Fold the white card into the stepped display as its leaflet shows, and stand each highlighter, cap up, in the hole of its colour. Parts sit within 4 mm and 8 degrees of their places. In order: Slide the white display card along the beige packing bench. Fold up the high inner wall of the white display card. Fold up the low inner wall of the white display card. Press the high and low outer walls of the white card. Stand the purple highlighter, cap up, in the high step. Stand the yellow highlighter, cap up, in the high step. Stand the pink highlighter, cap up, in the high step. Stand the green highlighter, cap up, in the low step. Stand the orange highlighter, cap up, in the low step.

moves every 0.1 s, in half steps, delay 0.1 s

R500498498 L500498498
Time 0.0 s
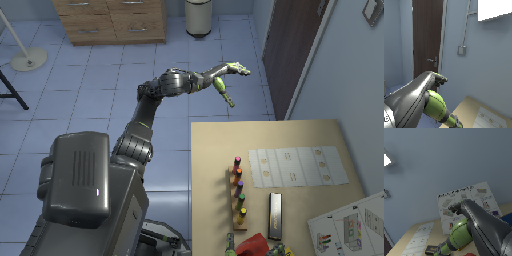C554 R531674292544547577589470467096t515488623i521606624m504606625r487607622l472604602e485719215 L532666408578561483454536419096t515512623i521394624m504394625r487393622l472396602e455703437

R500496498 L500494498
R498488498e500488500 L500486498e500488500
R498476498e500476500 L498474498e498478500
R500464498e500464500 L498462498e498466500
R500454498e504458503 L500454498e502458500
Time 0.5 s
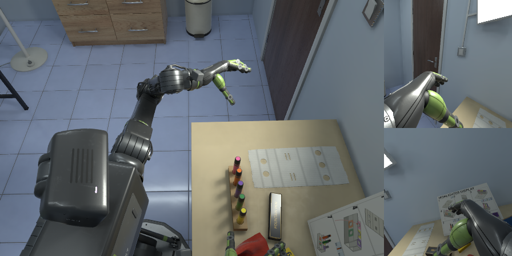C554 R531670292544547577589470467096t515488623i521606624m504606625r487607622l472604602e486716215 L532662408578561483454536419096t515512623i521394624m504394625r487393622l472396602e455701437

R500446498e508450503 L500446498e506450501
R500452498e504454501 L500452498e504456501
R498458498e500460500 L498458498e500460500
R498460498e500462500 L498460498e498462500
R498458498e502460500 L498458498e500460500
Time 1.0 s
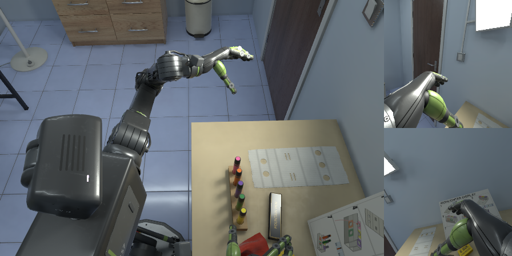C554 R531658292544547577589470467096t515488623i521606624m504606625r487607622l472604602e487704215 L532649408578561483454536419096t515512623i521394624m504394625r487393622l472396602e456688437

R500460498e500462500 L500460498e500462500
R500460498e500462500 L500460498e498462500
R500462498e498464500 L498460498e498464500
R498458498e500460500 L499456496e500460500
R498458498e500460500 L498456498e500460500
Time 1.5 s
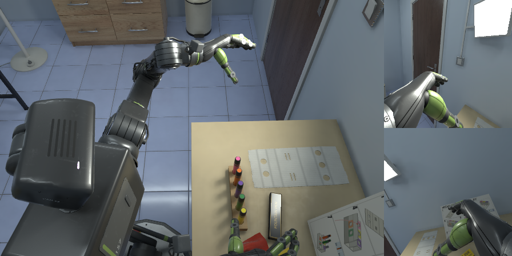C554 R531645292544547577589470467096t515488623i521606624m504606625r487607622l472604602e487691215 L532637408578561483454536419096t515512623i521394624m504394625r487393622l472396602e456675437

R498458498e500460500 L498460498e498462500
R498460498e500462500 L498460498e498464500
R498458498e500460500 L500458498e498460500
R498458498e500460500 L498456498e500460500
R498460498e498462500 L498460498e498464500
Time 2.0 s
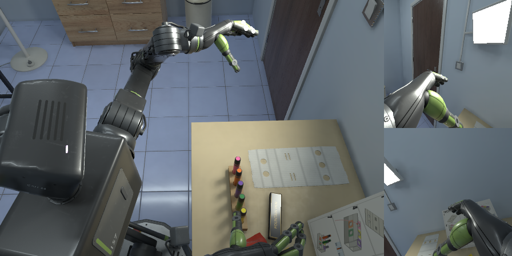C554 R531635292544547577589470467096t515488623i521606624m504606625r487607622l472604602e487682215 L532627408577561483454536419096t515512623i521394624m504394625r487393622l472396602e456666437

R498470498e492470499 L498470498e492472497
R498482498e492482499 L498482498e492482499
hold
hold
hold
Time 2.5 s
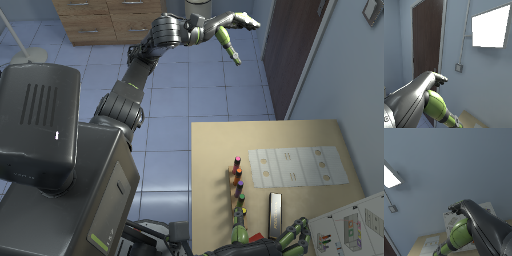C554 R531630292544547577589470467096t515488623i521606624m504606625r487607622l472604602e485675215 L532622407577561483454536419096t515512623i521394624m504394625r487393622l472396602e454659437

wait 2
Li500499500
Lt500505498i500493497m500497498r500499500
Lt500513493i500485492m500489494r500493496l500497498
Lt501519488i500480487m500483489r500487492l499491494
Lt500519487i500481486m500483488r500484489l498483486
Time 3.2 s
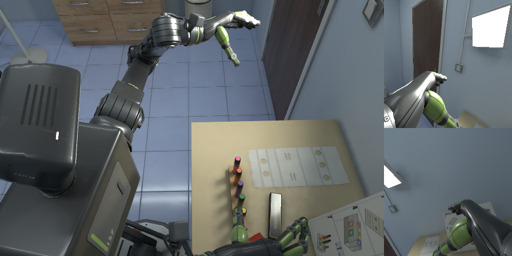C554 R531630292544547577589470467096t515488623i521606624m504606625r487607622l472604602e485675215 L532622407577561483454536419096t515520619i521386621m504387622r487389620l472395602e455659437

Lt498512489r500484488l498482484
Lt499506494i500494493m500492493
Lt500502497m500495496r500493494l499494493
hold
L496500499500502500500t500499500i500501500m501500500r500500499l500499499
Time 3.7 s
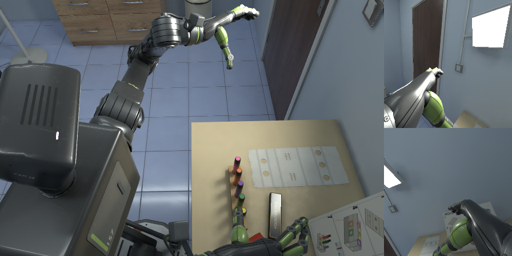C554 R531630292544547577589470467096t515488623i521606624m504606625r487607622l472604602e485675215 L532622407577561483454536419096t515536607i521371607m504370609r487370605l470376585e455659437

L491508505499508504500t500499501i500501501m500501501
L482520509497518508500m500501501r500502502l501502502
L476534512494532509500t500496503i500502501m500501500
L472544511493544507500t500499501i500499500r500502502l501502502
L471550505494552501500t500495504i500503502m500502501
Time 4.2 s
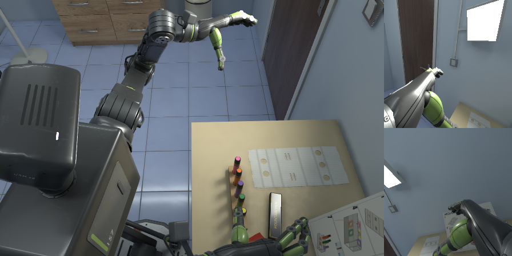C554 R531630292544547577589470467096t515488623i521606624m504606625r487607622l472604602e485675215 L528628409569564468438530428096t515534608i521372608m504371609r487371607l470377586e450668434

L476554500495556495500t500499502i500501502r500502502l501501502
L487558496498556487500t500495503i500503502
L499566494503554482500t500502499i500501501m500501501r500502502
L514576492505548481500t500499501i500502501m500499500l500501502
L526586492507542483500t500494504i500504503m500501501r500503502l501502502
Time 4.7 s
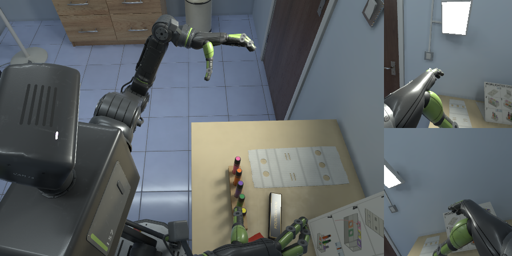C554 R531630292544547577589470467096t515488623i521606624m504606625r487607622l472604602e485675215 L524645408550558436413537466096t515531611i521374610m504373611r487374609l471378588e443691420

L539598488509536485500t500498502i500503503m500504504
L547604484510532490500t500498502i500501501m500501501r500502502l500501501
L553606477511528494500t500504498i500501501m500501502
L558606469513526496500t500499500i500502501m500501500r500502501l500501500
L561604462514524500500t500493503i500506503m500504501
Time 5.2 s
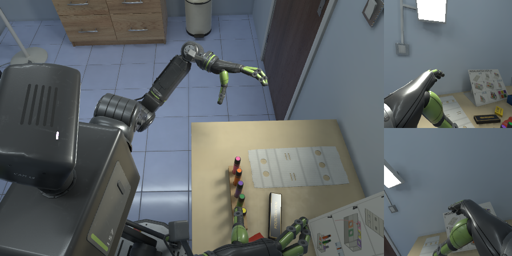C554 R531630292544547577589470467096t515488623i521606624m504606625r487607622l472604602e486675215 L536673404533559426412548498096t515529613i521377613m504375613r488377611l471382592e447701409

L562596456515524505500t500497502i500502502m500505503r500502501
L566592446517526507500t500498502i500501501m500501501r500501501
L569584441519526507500t500506497i500499500m500500501l500499499
L572574433523528510500t500501500r500502501
L577562428529532511500t500495502i500504502m500502501r500502502
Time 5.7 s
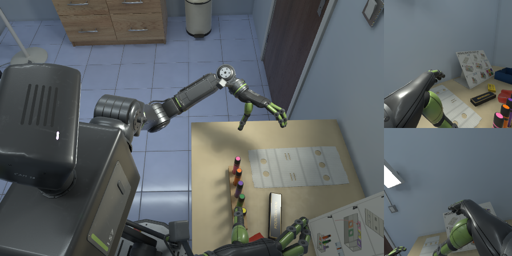C554 R532630292544547577589470467096t515488623i521606624m504606625r487607622l472604602e486675215 L554699390511570430413541527096t515527614i521380615m504378615r488379613l472386595e461701408

L581546429536534512500t500496502i500502502m500504503l499499499
L580532435540532513500t500493503i500504502m500503501
L572520447543530511500t500502499i500500501m500501501
L557518463539524509500t500497501i500502501
L538524482530516505500t500503499i500499500m500500501
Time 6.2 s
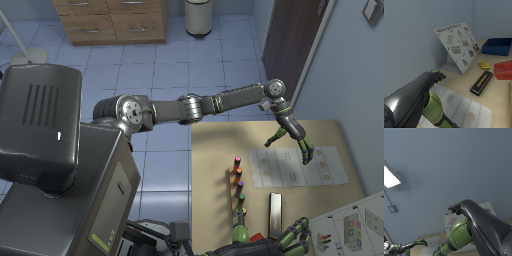C554 R532630292544547577589470467096t515488623i521606624m504606625r487607622l472604602e486675215 L575712374483589458423515563096t515522617i521383617m504381617r488381615l472387596e491689405

L517532493518508503500
L505530497m500501501
L498522498
L498508498500500498500
L498498498
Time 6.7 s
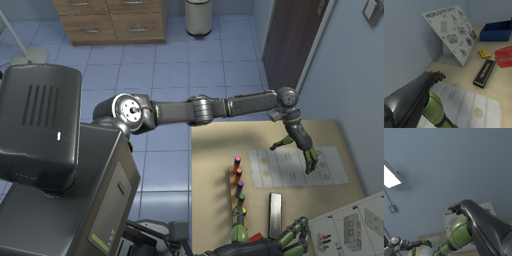C554 R531630292544547577589470467096t515488623i521606624m504606625r487607622l472604602e486675215 L578720373478593469427506568096t515524616i521383617m504382618r488381615l472387596e499685400

hold
hold
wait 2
L496494499
hold
hold
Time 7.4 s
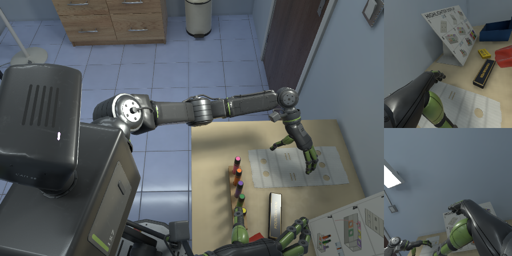C554 R532630292544547577589470467096t515488623i521606624m504606625r487607622l472604602e486675215 L578720373479593469427506568096t515524616i521383617m504382618r488381615l472387596e499685400

L496496497
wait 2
L498504500
L498514500
L496526497500502500500
L497538495
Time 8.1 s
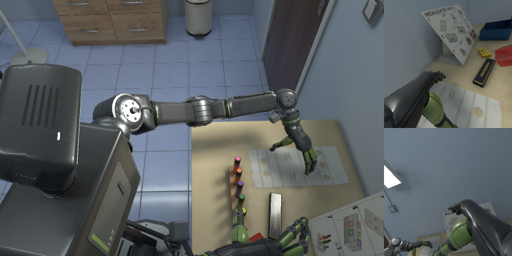C554 R532630292544547577589470467096t515488623i521606624m504606625r487607622l472604602e486675215 L578722373479593469427506568096t515524616i521383617m504382618r488381615l472387596e499686400

L497542495500502500500
L496540497
L498530500
L496522499
L496514499
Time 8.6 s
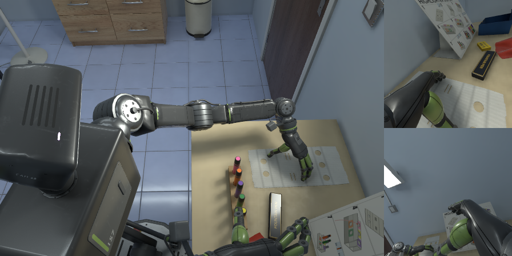C554 R532630292544547577589470467096t515488623i521606624m504606625r487607622l472604602e486675215 L578733372478592469428506569096t515524616i521383617m504382618r488381615l472387596e499687397

L498510500
hold
L498500498
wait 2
Lr499501500
L496504499
L496506499
L496508499
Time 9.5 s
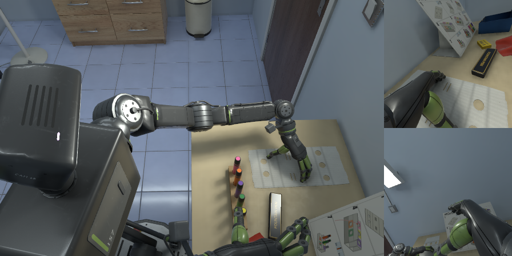C554 R532630292544547577589470467096t515488623i521606624m504606625r487607622l472604602e486675215 L578735372479593469428507569096t515524616i521383617m504382618r488381614l472387596e500688396

Lr498501501
L495510505t500499500
L496510513500502502500
L493510527t498499500r497502501
L493510539
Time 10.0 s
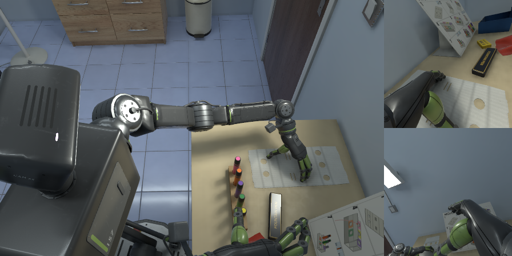C554 R531630292544547577589470467096t515488623i521606624m504606625r487607622l472604602e486675215 L578735373479593469429507570096t518524616i521383617m505381618r489380614l472387596e501687396

L493512552t495501500m499501501r496503502
L492512559t494501500r496504502
L487512563t492501500
L483512564502502502500t491501499r496504502
L475512561t491501499m499501501r496504502
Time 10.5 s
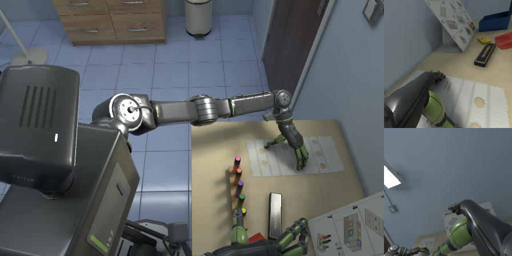C554 R531630291544546577589470467096t515488623i521606624m504606625r487607622l472604602e486675215 L578735386479593469429507570096t519523617i521383617m504381618r488380614l472387596e503682399

L468512557t491501499
L459512552m499502501r496505502
L450514544t493502499
L441514535499500504500
L436514528t495501499m501502500r498505503
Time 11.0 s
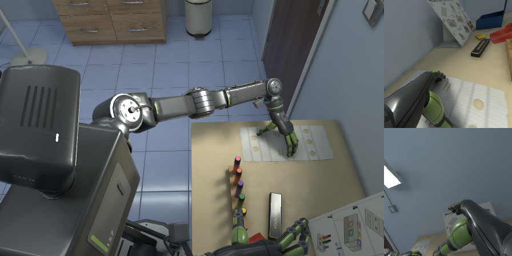C554 R531630291544546577589470467096t515488623i521606624m504606625r487607622l472604602e486675215 L571735399479593470429507570096t514524616i521383617m503382618r486380614l472386595e499680406

L432514521t497501499m501501500
L429514514t499501499
L428514508t501500500m500499500r499506503
L428512504497500504500t502500500
L429512502t503500500r500507503
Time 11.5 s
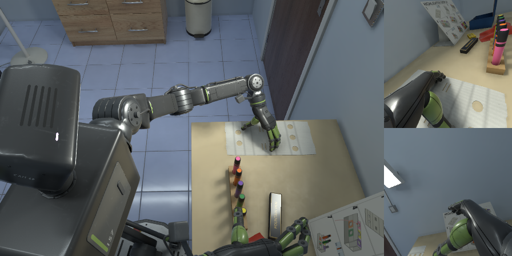C554 R531630292544547577589470467096t515488623i521606624m504606625r487607622l472604602e486675215 L555735405479593470429507571096t510525615i521383617m504383618r486380614l472386595e481687414

L429512502t503500500
L429512500
L427512498t503499501
L429512498r499507502
L429512498
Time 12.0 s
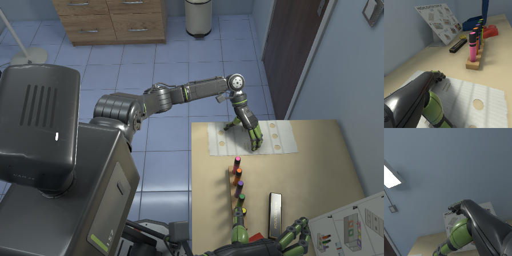C554 R531630292544547577589470467096t515488623i521606624m504606625r487607622l472604602e486675215 L538735406479593470430507571096t515525615i521383617m504382618r487381614l472386595e462690419

L431512498
L436512497t498499500r500507503
L444512496
L454512498497500504500r500507504
L466512498t498499500m501500500
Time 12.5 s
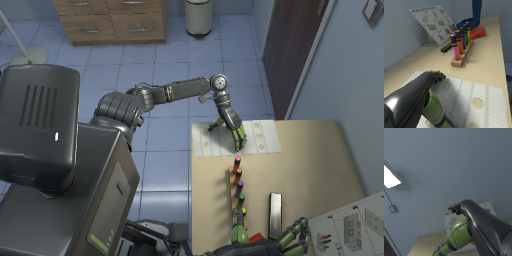C554 R531630292544547577589470467096t515488623i521606624m504606625r487607622l472604602e486675215 L523735406479593470430507571096t517524616i521383617m504381618r487381614l472386595e447691420

L474512498
hold
hold
Lm499500500r500508503
Lt499500501
L498498500500500500500t498504499i500496497m500497497r500504501l500496496
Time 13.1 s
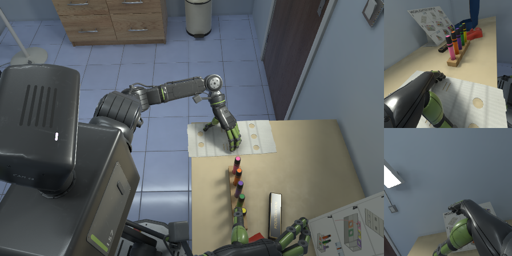C554 R531630292544547577589470467096t515488623i521606624m504606625r487607622l472604602e486675215 L519735406479593470430507571096t516524616i521383617m504382618r488381614l472386595e444691420

L494502499500500502500t497504499r499503500
L490500496t498504498m500497498r499501500
L492488497t497501499r499499499l499497497
L499472496500500502500t497500499
L503452496500498502500t501500500r500497498
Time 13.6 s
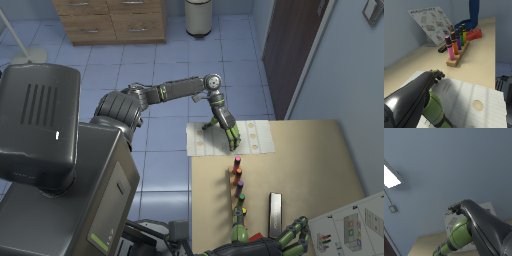C554 R531630292544547577589470467096t515488623i521606624m504606625r487607622l472604602e486675215 L518733406478593470429507571096t513528614i521379614m504378616r487382614l472384593e443690420

L505438493500496500500t503500500r500496498
L513426486498494500500
L518418479498490500500
L523408472498486498500
L527406462498484498500
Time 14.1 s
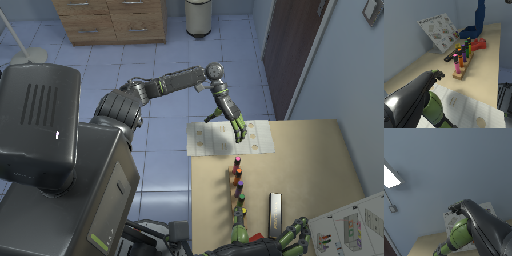C554 R531630292544547577589470467096t515488623i521606624m504606625r487607622l472604602e485675215 L522715402480593468425507566096t515528614i521379614m504378616r487378612l472384593e443687423

L529412448498482498500
L532420434498482498500
L532436420499482496500
L530452408499484496500e531486509
L528464395498486498500
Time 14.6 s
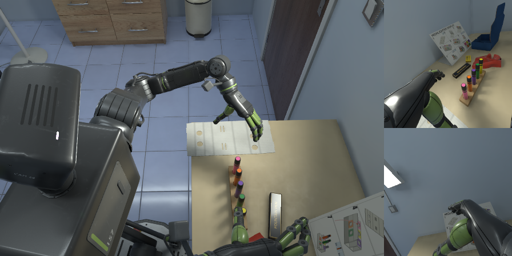C554 R532630292544547577589470467096t515488623i521606624m504606625r487607622l472604602e485675215 L531694385488593465416509553096t515528614i521379614m504378616r487378612l472383593e449684425

L529474387498486498500
L530478383498486498500
L528480383498486498500
L528480383499486496500e588488485
L528480385499486496500e597514458
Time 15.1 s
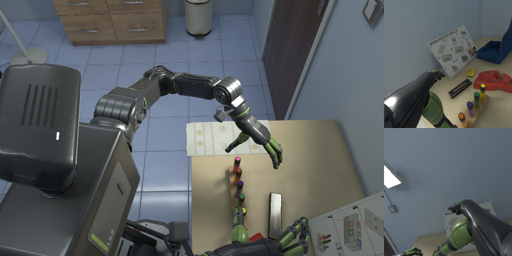C554 R532630292544547577589470467096t515488623i521606624m504606625r487607622l472604602e486675215 L540688351494593463409510541096t515528614i521379614m504378616r487378612l472383593e470677427

L528480385498486498500e604536428
L527480387498488498500
L524482399498490498500
L518486420500490498500
L511490445500494498500
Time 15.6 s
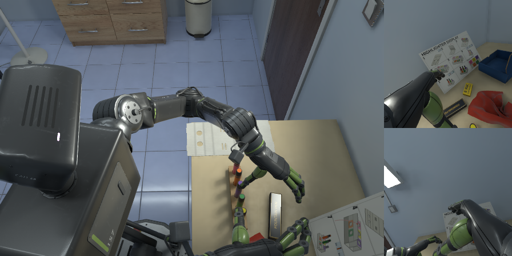C554 R532630292544547577589470467096t515488623i521606624m504606625r487607622l472604602e486675215 L547684325499592462406512531096t515528614i521379614m504378616r487378612l472383593e492684409

L506492466498496498500
L501494484
hold
hold
hold
hold
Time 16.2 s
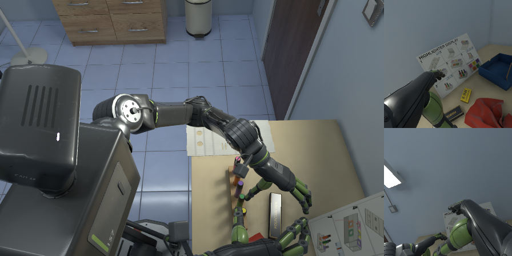C554 R532630292544547577589470467096t515488623i521606624m504606625r487607622l472604602e486675215 L549683319501592461405513528096t515528614i521379614m504378616r487378612l472383593e498686401

hold
L498500500
hold
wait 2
Le498512486
Le492534464
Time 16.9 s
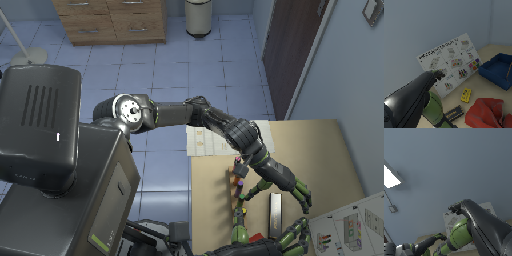C554 R532630292544547577589470467096t515488623i521606624m504606625r487607622l472604602e486675215 L549683319501592461405513528096t515528614i521379614m504378616r487378612l472383593e498686401

L496498497e489546447
Le488546439
Le489542435
Le489538433
Le489532435
